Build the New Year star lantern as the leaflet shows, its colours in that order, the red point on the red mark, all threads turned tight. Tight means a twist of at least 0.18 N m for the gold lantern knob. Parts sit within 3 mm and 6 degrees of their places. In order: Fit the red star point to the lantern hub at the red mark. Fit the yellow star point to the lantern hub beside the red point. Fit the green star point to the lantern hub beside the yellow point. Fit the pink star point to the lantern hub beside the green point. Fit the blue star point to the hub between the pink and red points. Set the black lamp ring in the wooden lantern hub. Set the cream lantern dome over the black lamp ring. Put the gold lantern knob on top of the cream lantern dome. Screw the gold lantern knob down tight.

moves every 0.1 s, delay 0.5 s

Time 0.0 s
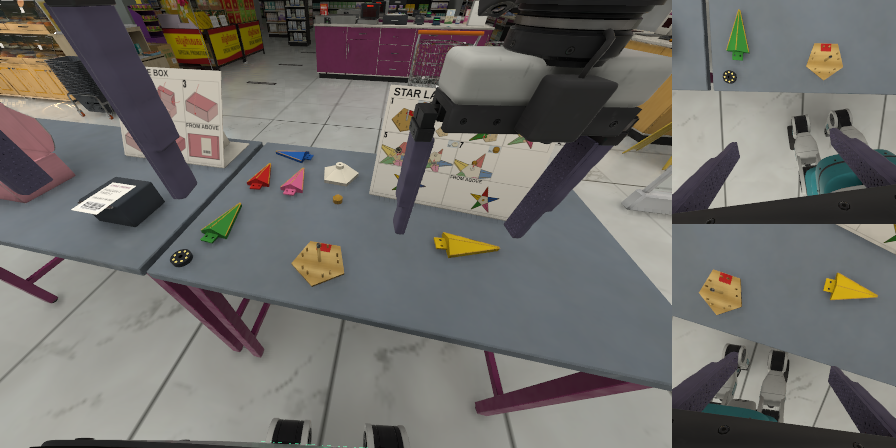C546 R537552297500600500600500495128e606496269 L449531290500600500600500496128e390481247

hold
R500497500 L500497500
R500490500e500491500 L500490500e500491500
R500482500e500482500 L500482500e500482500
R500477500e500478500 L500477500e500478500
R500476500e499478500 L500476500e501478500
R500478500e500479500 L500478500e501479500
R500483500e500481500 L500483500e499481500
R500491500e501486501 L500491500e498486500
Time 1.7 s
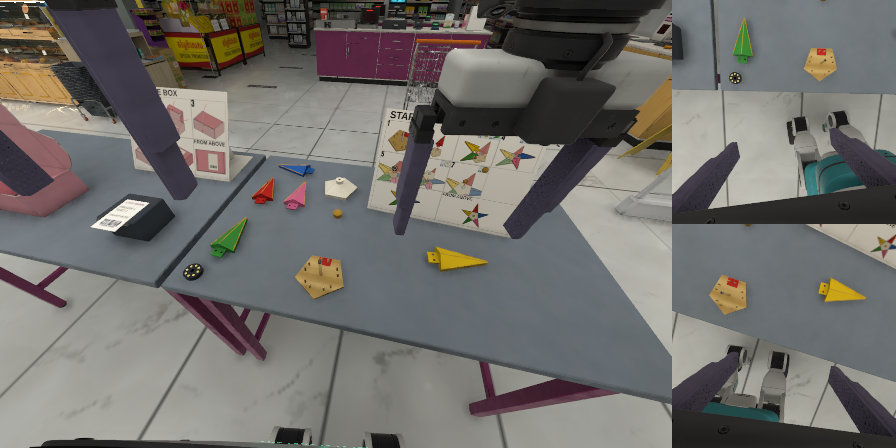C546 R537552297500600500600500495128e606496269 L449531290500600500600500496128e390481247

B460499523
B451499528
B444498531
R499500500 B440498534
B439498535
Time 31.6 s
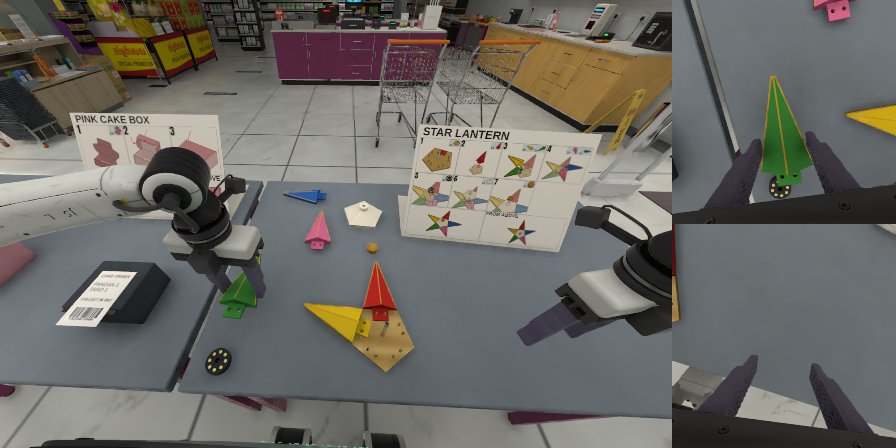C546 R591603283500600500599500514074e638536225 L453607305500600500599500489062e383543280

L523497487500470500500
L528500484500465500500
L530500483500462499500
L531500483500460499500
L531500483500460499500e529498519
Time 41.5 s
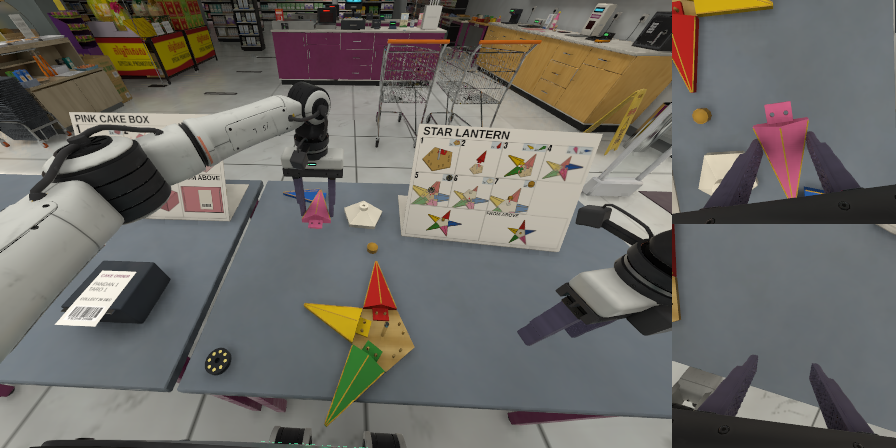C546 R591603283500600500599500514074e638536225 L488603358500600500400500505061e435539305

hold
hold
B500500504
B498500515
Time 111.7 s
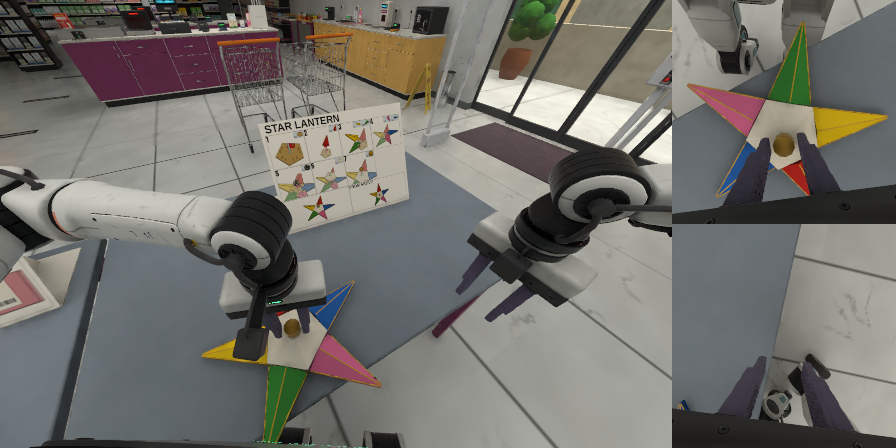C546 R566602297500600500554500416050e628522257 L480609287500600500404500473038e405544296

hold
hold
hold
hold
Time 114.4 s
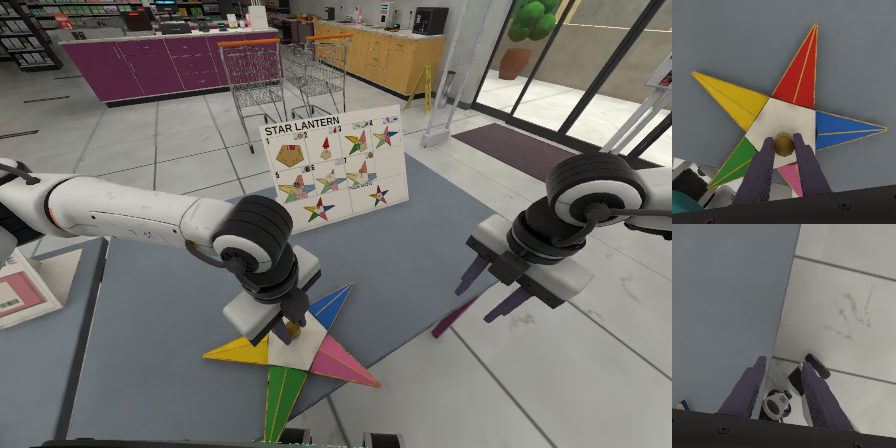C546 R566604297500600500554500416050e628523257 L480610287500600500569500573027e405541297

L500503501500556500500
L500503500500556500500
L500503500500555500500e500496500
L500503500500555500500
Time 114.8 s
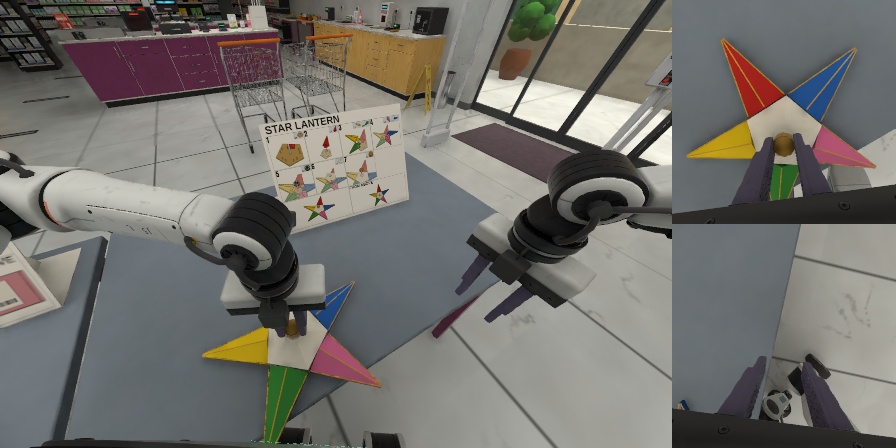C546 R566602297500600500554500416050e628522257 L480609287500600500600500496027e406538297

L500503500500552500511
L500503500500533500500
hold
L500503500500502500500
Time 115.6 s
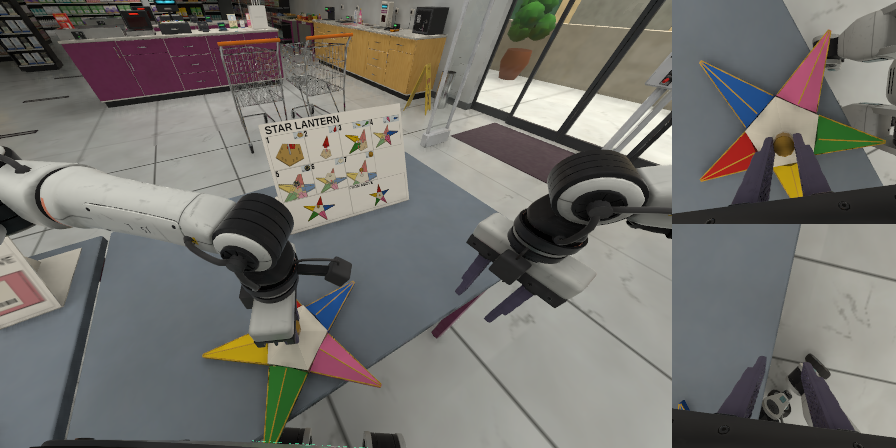C546 R566603297500600500554500416050e628523257 L480609287500600500509500400027e406537297

L500500500500456500500
L500499500500447500500
L500499500500445500500
L500500500500445500500e500499500
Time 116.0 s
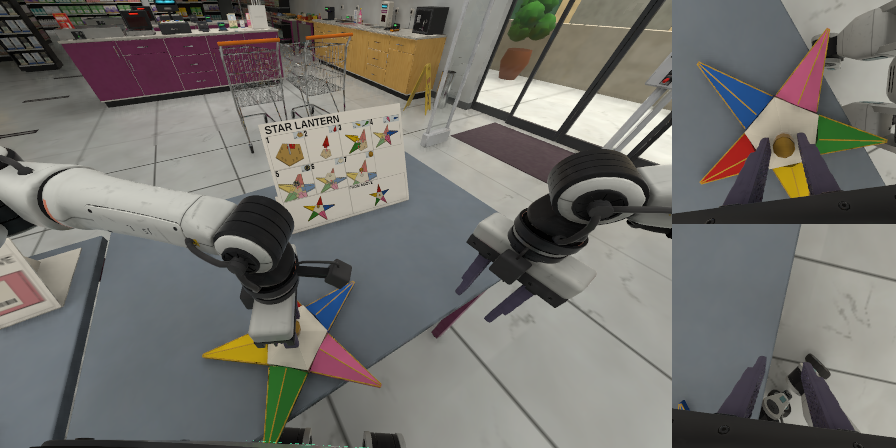C546 R566603297500600500554500416050e628523257 L480610287500600500509500400038e406537297

L500500500500445500500
L500500500500445500500
L500500500500445500500
L500500500500445500500
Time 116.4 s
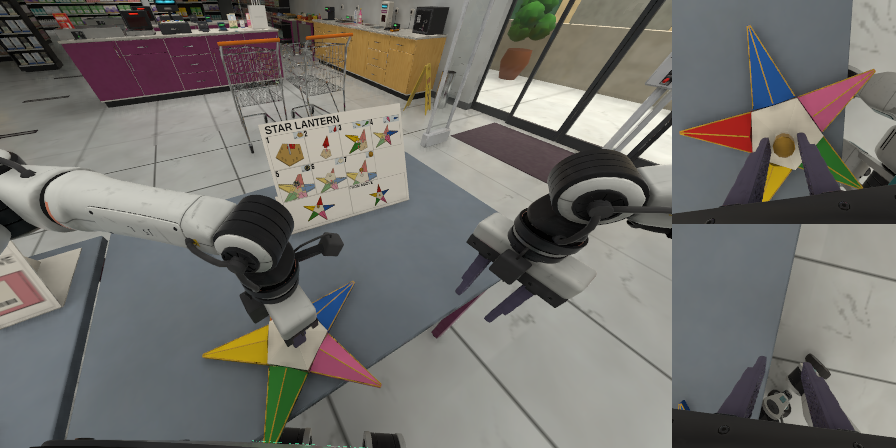C546 R566603297500600500554500416050e628523257 L480610287500600500568500426038e406538297

L500500500500445500500
L500500500500445500500
L500500500500445500500e501499500
L500500500500445500500
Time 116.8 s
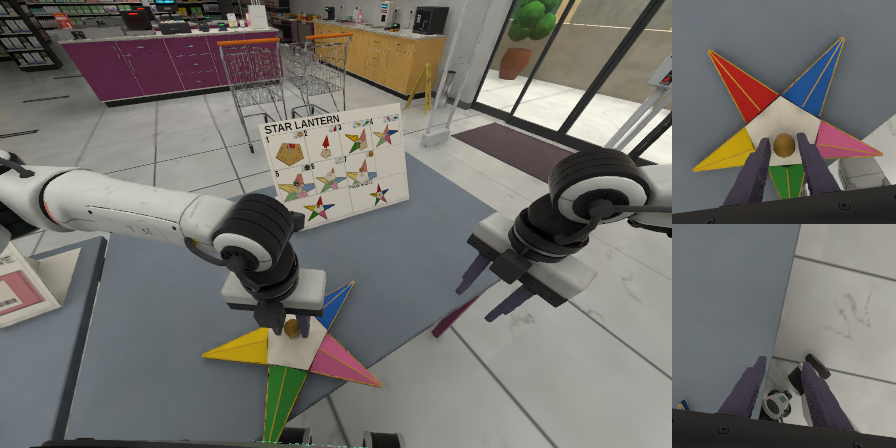C546 R566603297500600500554500416050e628522257 L480610287500600500600500502038e406539297

L500500500500445500500
L500500500500445500500
L500500500501445500500
L500500500501445500500
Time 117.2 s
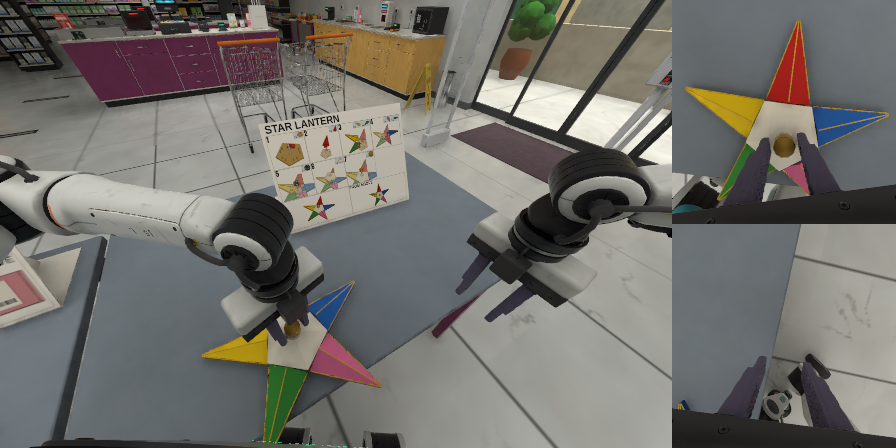C546 R566603297500600500554500416050e628522257 L480609287500600500565500576038e406540297

L500500500500445500500
L500499500500445500500
L500499500500445500500e502499500
L500500500500445500500
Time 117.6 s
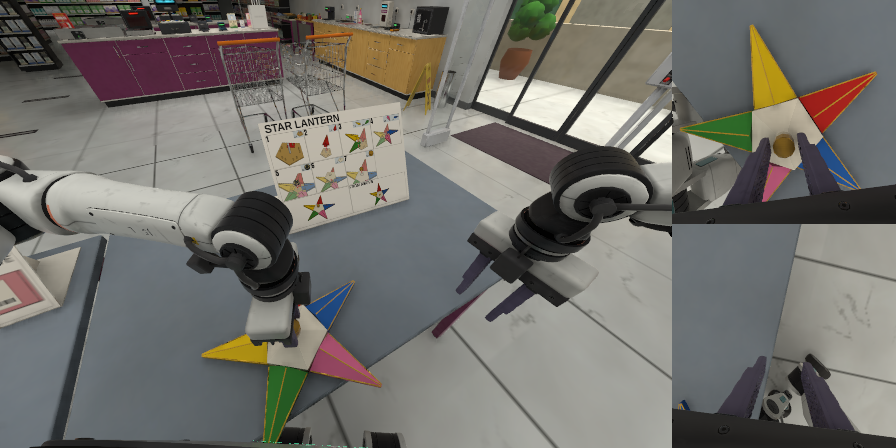C546 R566602297500600500554500416050e628522256 L480609287500600500486500599038e405540297

L500500500500445500500
L500500500500445500500
L500500500500445500500
L500500500500445500500
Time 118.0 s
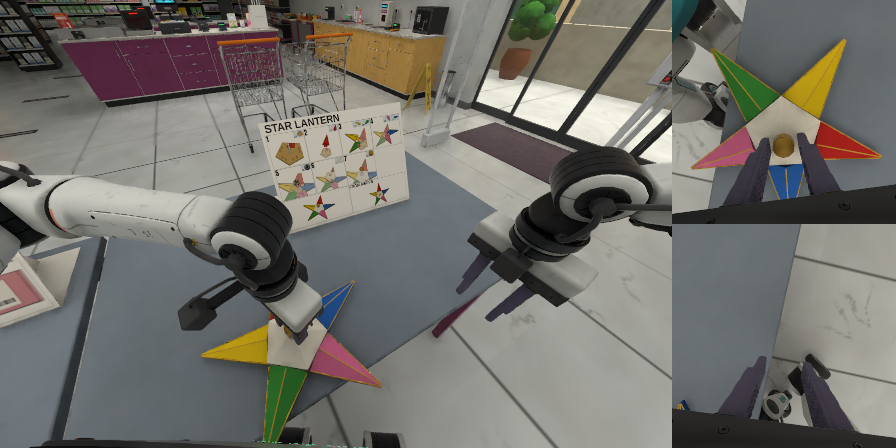C546 R566602297500600500554500416050e628522256 L480609287500600500416500555038e405542297

L500500500500449500481e501500500
L500500500500469501500
L500500500500490501500
L500500500500498500500
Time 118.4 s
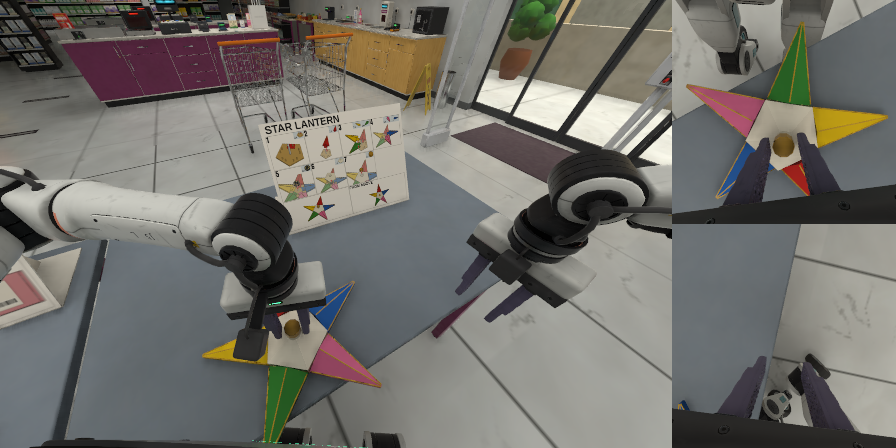C546 R566603297500600500554500416050e628523257 L480609287500600500404500474038e405544296

hold
hold
hold
hold
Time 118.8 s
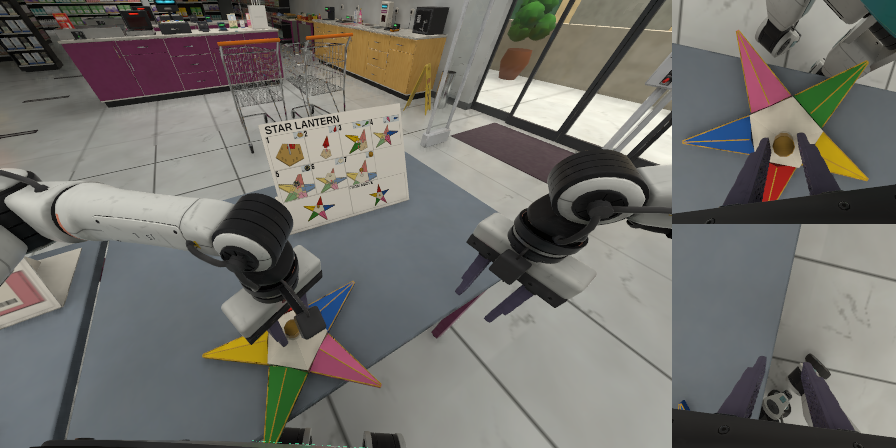C546 R566603297500600500554500416050e628523257 L480609287500600500435500424038e406544297

L500502500
L500504500
L500505500500511500500
L500505500500530500500
L500504500500543500500
L500504500499546500500
L500504500499547500500
L500504500500547500500
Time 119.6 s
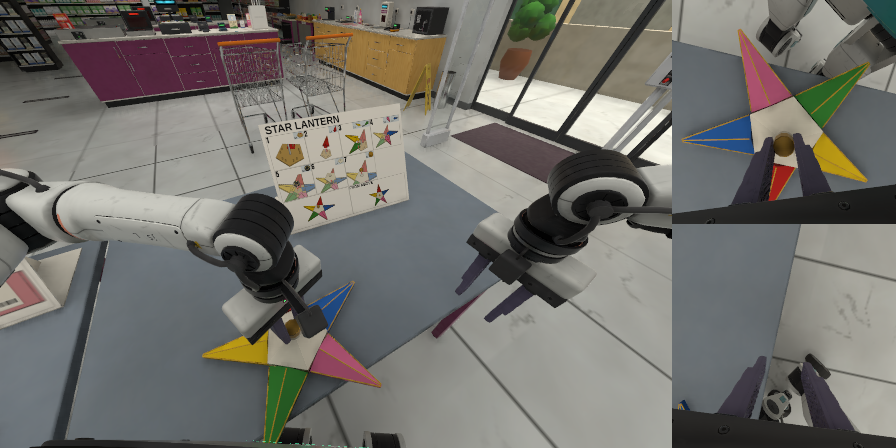C546 R566603297500600500554500416050e628523257 L480610287500600500435500424027e406544297

L500504500500547500500
L500503500500547500500
L500503500500547500500
L500504500500547500500
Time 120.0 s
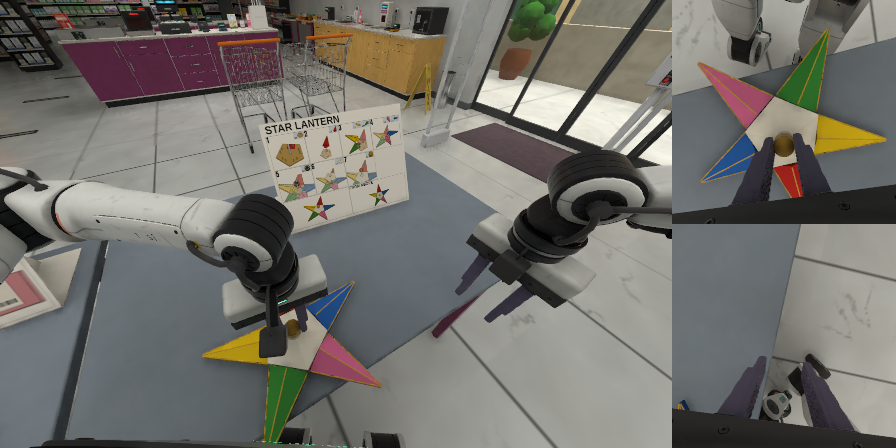C546 R566603297500600500554500416050e628523257 L480610287500600500405500470027e406544297

L500504500500547500500
L500504500500547500500
L500504500500547500500
L499504500500547500500
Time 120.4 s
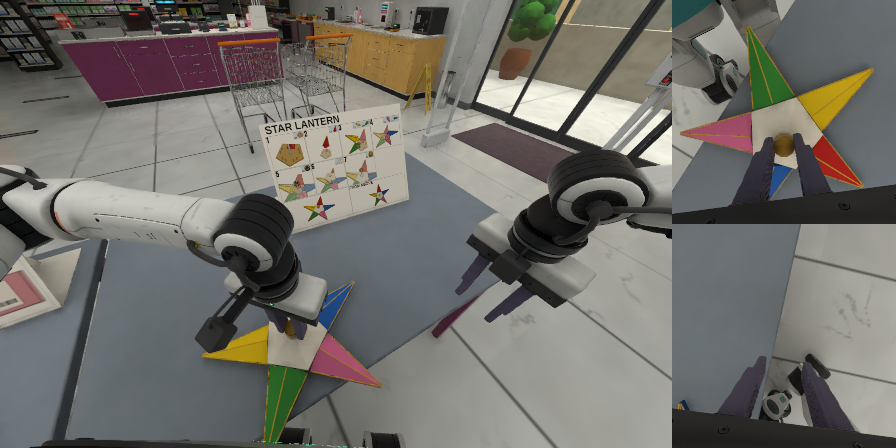C546 R566603297500600500554500416050e628523257 L480610287500600500408500539027e406543297

L499504500500547500500
L499504500500547500500
L499504500500547500500
L500504500500542500500
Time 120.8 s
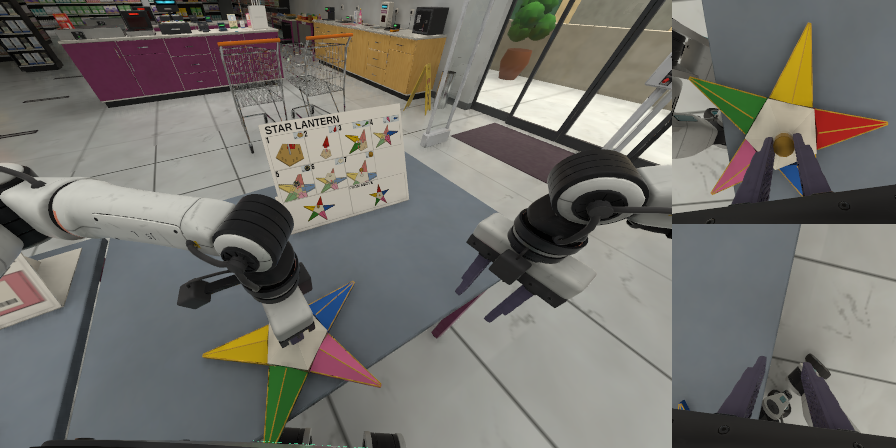C546 R566603297500600500554500416050e628523257 L480610287500600500448500586027e406543297

L500504500500534501500
L500504500500530500500
L500504500500530500500
L500503500500530500500
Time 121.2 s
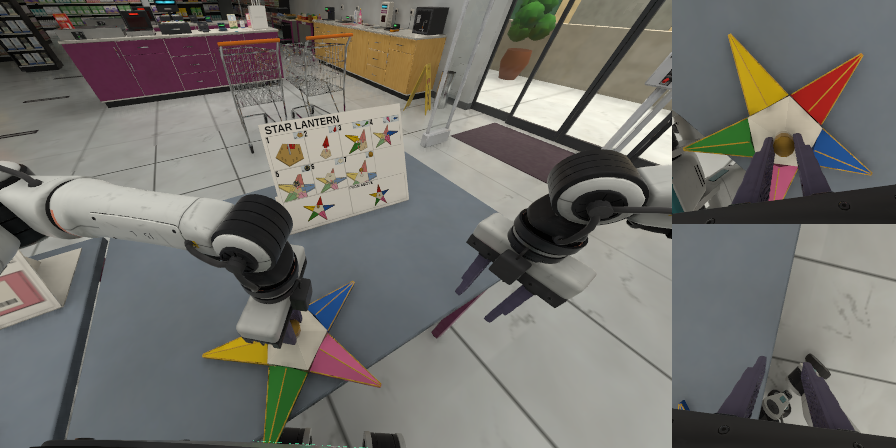C546 R566603297500600500554500416050e628523257 L480610287500600500525500597027e405542297

L500504500500530500500
L500504500500530500500
L500504500500529500500
L500504500500521500500
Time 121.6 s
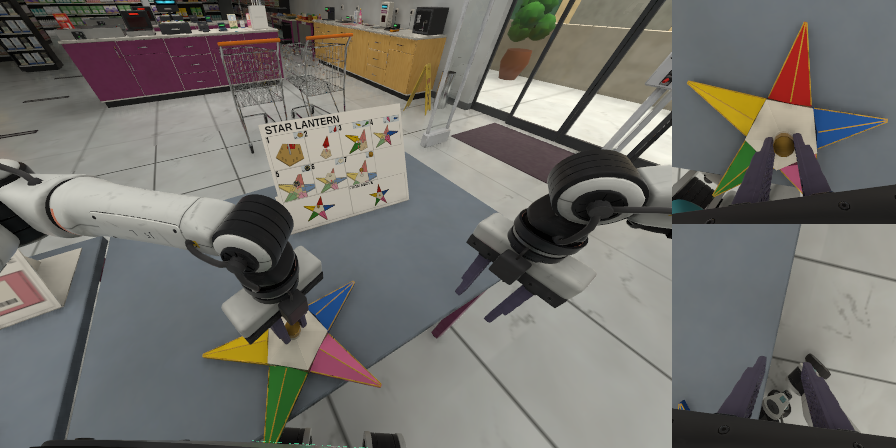C546 R566603297500600500554500416050e628523257 L480610287500600500572500570027e405541297

L500504500500510500500
hold
hold
L500500500500500500533
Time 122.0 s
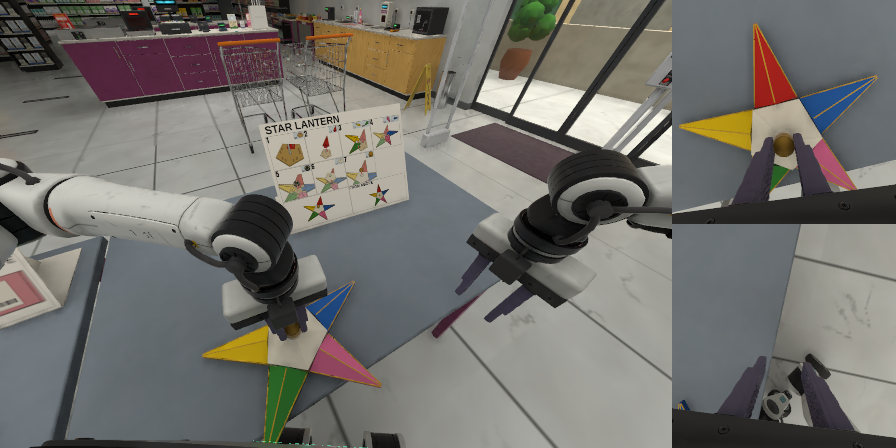C546 R566603297500600500554500416050e628523257 L480610287500600500594500533027e405541297

hold
hold
hold
hold
hold
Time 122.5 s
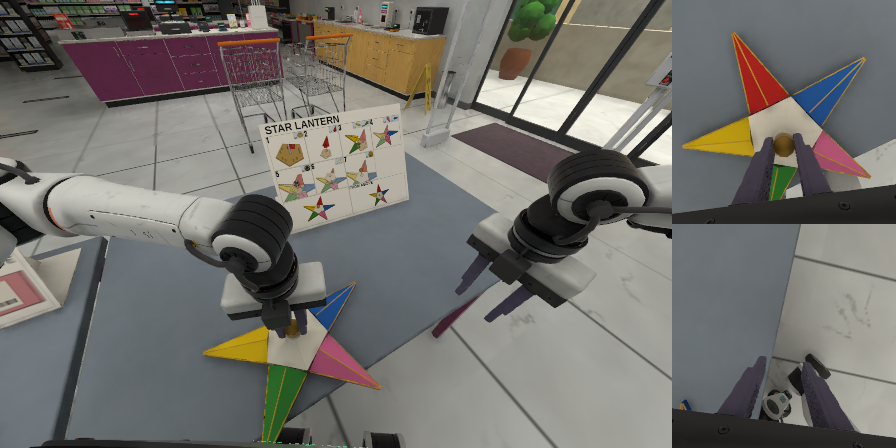C546 R566603297500600500554500416050e628523257 L480610287500600500599500516027e405541297

L500497500500501500500
L499487500499502501500
L496475501
L486463503
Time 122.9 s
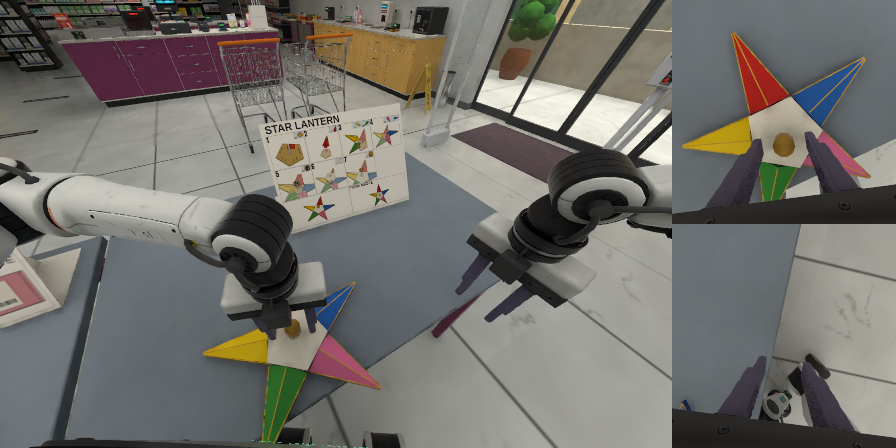C546 R566603297500600500554500416050e628523257 L480610287500600500599500516060e405541297

L475458504
L465461505
L462468505
L469477505
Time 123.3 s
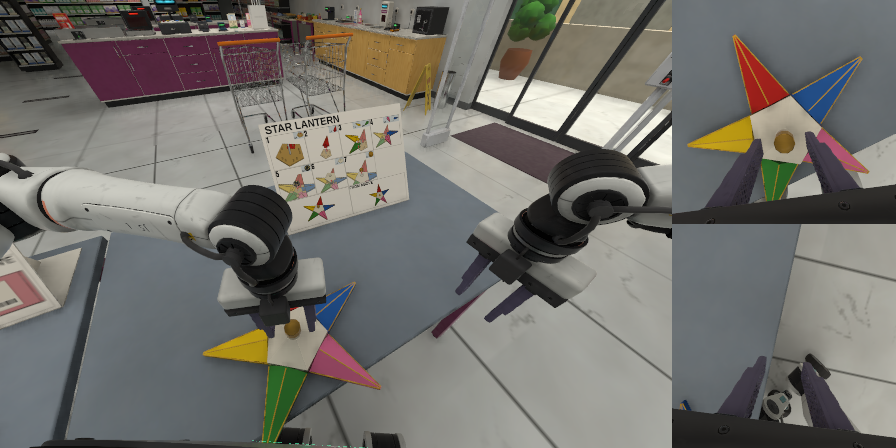C546 R566603297500600500554500416050e628523257 L480606287500600500599501514060e406539297

L480486503
L491494502
hold
L500500500
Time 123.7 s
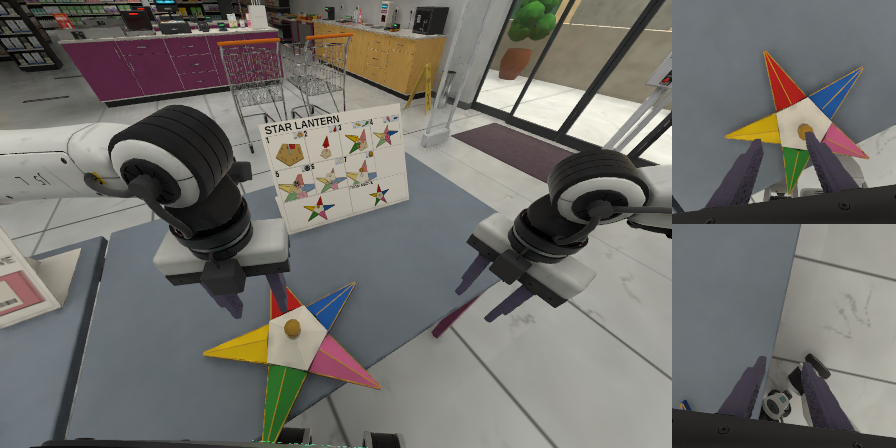C546 R566603297500600500554500416050e628523257 L468588289500600500599500514060e395531291

L500500500500500500500
hold
hold
hold
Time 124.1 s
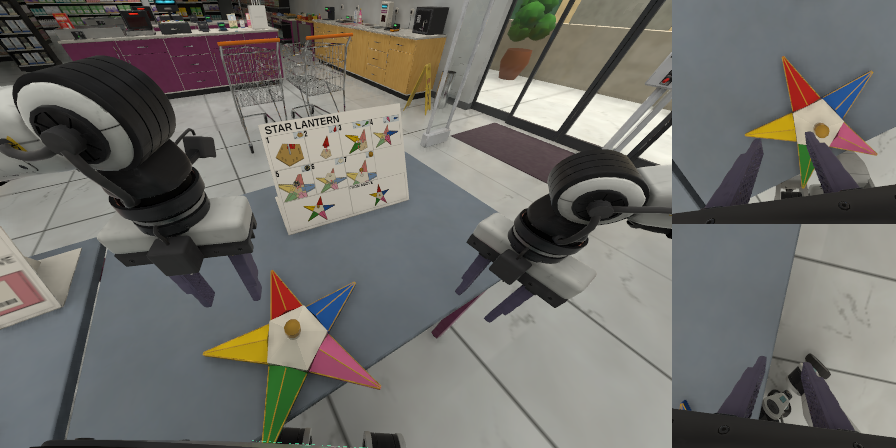C546 R566603297500600500554500416050e628523257 L460583290500600500599500514060e387529284

hold
hold
hold
hold
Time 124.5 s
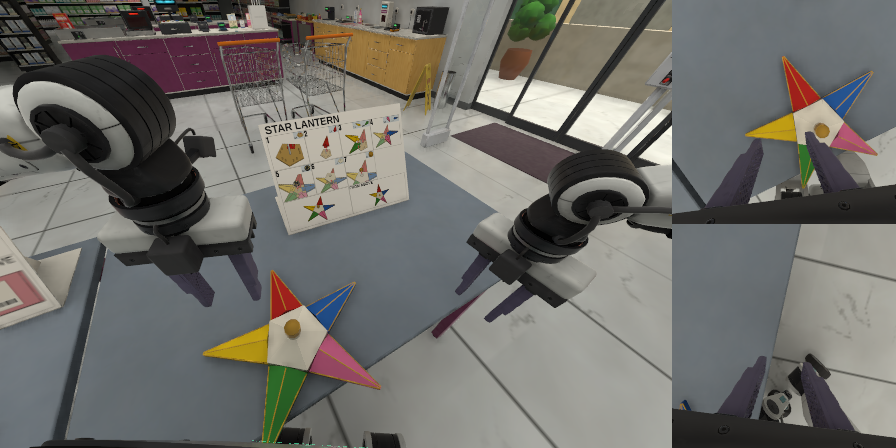C546 R566603297500600500554500416050e628523257 L460583290500600500599500514060e387529284

hold
hold
hold
hold
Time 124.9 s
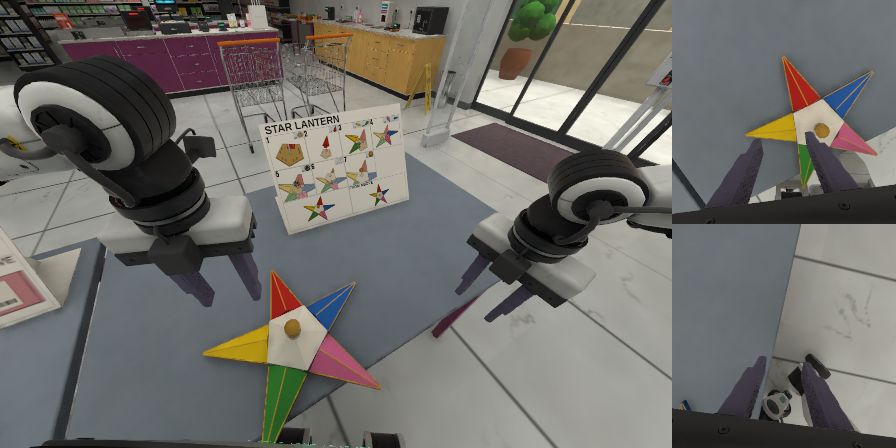C546 R566603297500600500554500416050e628523257 L460583290500600500599500514060e387529284

hold
hold
hold
hold
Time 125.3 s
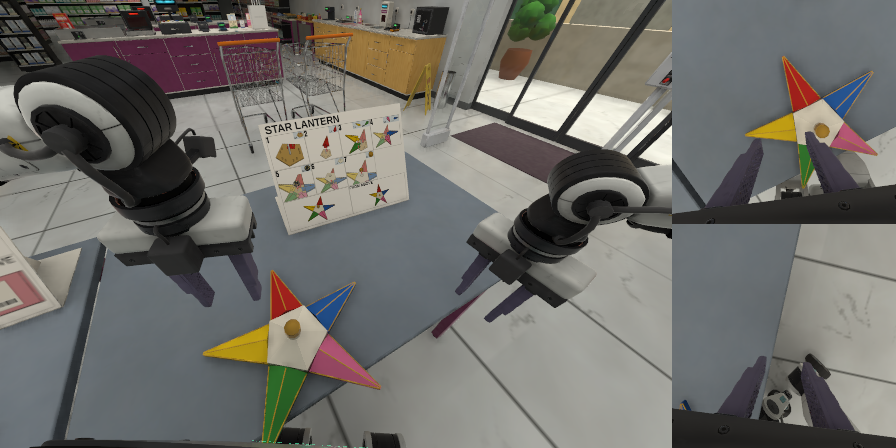C546 R566603297500600500554500416050e628523257 L460583290500600500599500514060e387529284

done
